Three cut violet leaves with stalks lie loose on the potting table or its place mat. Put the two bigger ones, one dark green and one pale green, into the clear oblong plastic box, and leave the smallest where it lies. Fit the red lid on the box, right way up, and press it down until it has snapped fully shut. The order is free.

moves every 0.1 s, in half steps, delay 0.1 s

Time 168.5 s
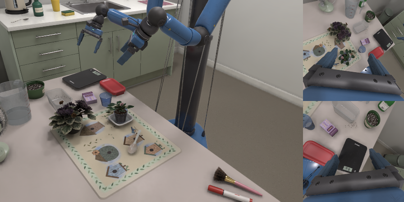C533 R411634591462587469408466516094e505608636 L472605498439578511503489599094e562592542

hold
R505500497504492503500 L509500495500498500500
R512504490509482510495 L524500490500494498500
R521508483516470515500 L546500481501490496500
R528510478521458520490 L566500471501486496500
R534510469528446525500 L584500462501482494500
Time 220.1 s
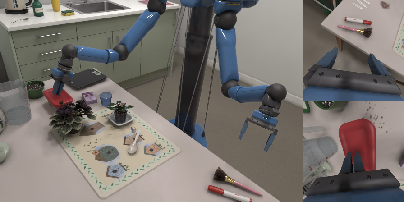C533 R384672522467590472569543558006e461637591 L610666435462578451413489549094e613656532

R500500500500500500497
hold
hold
hold
R500504500
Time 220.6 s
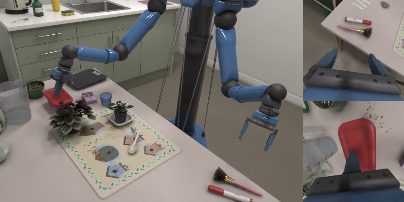C533 R384672522467590472569543558000e460637591 L611666435462578451413489549094e613656532

R500508500
R500510502
R500510502
R500512502
R500518500
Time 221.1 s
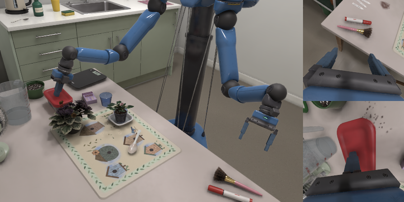C533 R384673522466590472569544558000e461637591 L611666435462578450413489549094e613656532

R500522500
R500526502
R500530502
R500534502
R502540502
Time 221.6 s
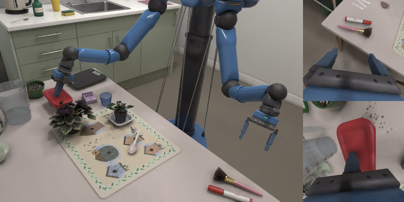C533 R384674522465589471569545557000e461638592 L611666435462578450413489549094e613656532

R502542502
R500542502
hold
hold
R500544502
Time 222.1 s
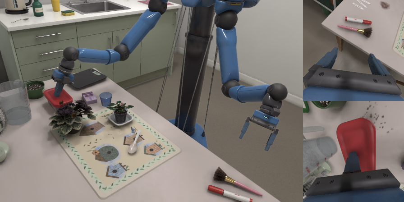C533 R384674522465589471568546557000e461638592 L611666435462578450413489549094e613656532

R502548502
R502552502
R502556502
R500560502
R500564502
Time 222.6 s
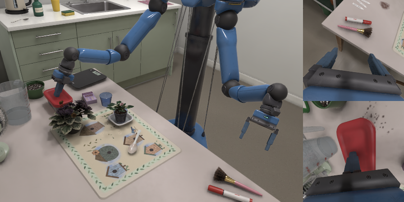C533 R384674522464588470568547557000e461638592 L612666435462578450413488549094e613656532

R500566502
R500570502
R500572502
R491512494500500498500
hold
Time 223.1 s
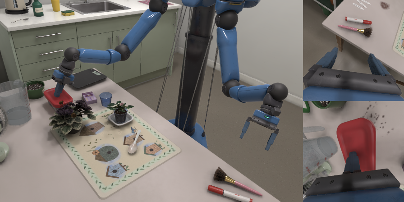C533 R384674522463588470567548556000e461638592 L612666435462578450413488549094e613656532

hold
L500498500
hold
R502518502 L500500500
hold
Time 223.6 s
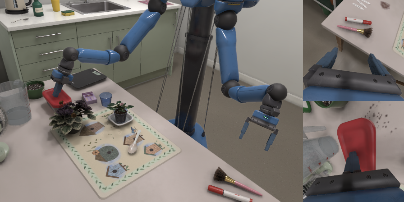C533 R383673521463588469567548556000e461638592 L611666435462578450413489549094e613656532

hold
R500510502 L496502499
R500498502502500498515
R502478502
R505450505500500500540
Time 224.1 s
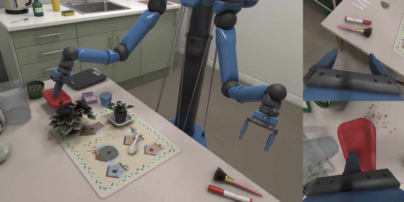C533 R383673521464588470568547557000e461638592 L611666435462578451413489549094e613656532

R521436518500500500540
R540438537500500500540
R556446550500500500540
R563448558500500498540 L500500500
R563452558502500498538
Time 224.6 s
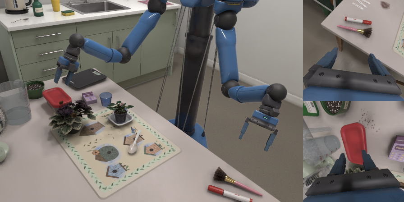C533 R392657530464588470568547556057e464642595 L611666435462578451413489549094e613656532

R558458555502500500530
R544468542
R530480527
R516492515500500498500
R505498505
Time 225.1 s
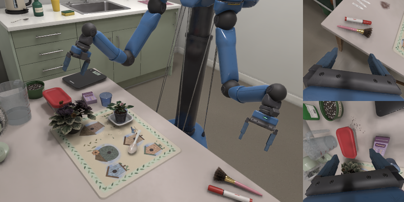C533 R404648541463588470568547557094e469649599 L611666435462578451413489549094e613656532

hold
hold
hold
hold
hold
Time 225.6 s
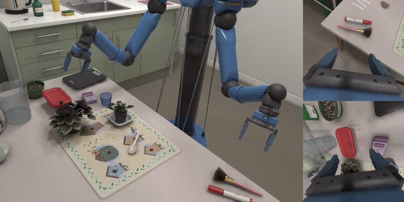C533 R405648541464588470568547557094e469649599 L611666435462578451413489549094e613656532

hold
hold
hold
hold
hold
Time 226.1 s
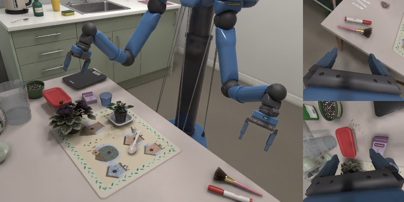C533 R405648541464588470568547557094e469649599 L610666435462578451413489549094e613656532

hold
hold
hold
hold
hold
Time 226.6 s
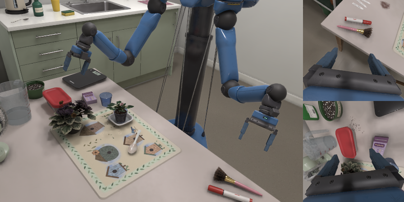C533 R405648541464588470568547557094e469649599 L610666435462578451413489549094e613656532

done
